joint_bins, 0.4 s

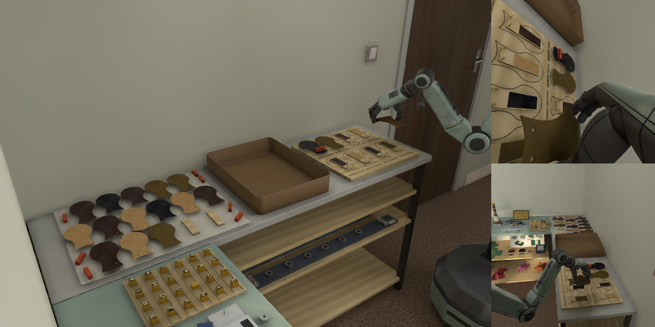R joints 56 25 116 -13 -99 -31, 356 -520 160, -34 -32 -89, 74 -68 -4, 82, tips 19 6 149, 30 109 150, 8 106 150, -13 49 78. Torso joints 593. Base. Camera 1882 679 879, -48 -75 -45, -84 54 -2

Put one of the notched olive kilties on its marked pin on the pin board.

128 128 128 128 128 128 176 128 128 128 128 128 128 128 128 128 128 128 128 128 111 128 128
